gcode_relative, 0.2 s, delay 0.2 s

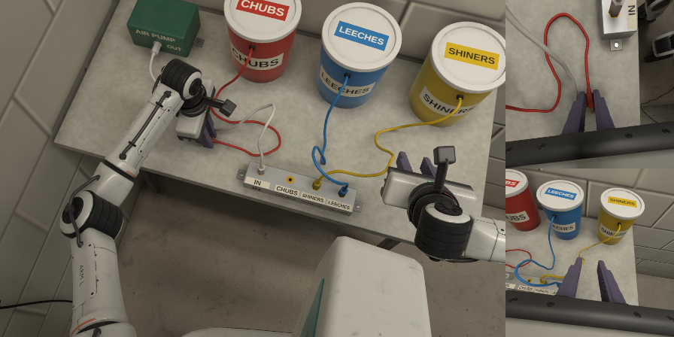R 465 -201 246, 67 -10 -74, -16 -99 -1, 32. L 577 202 16, -2 -12 -99, -99 13 0, 16. Base. Camera 122 62 1065, 35 3 -94, 9 -100 0

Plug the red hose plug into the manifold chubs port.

T2 G91 G1 X0.1 Y0.1 Z5.9 A-0.3 B0.1 C0.2 S0.0
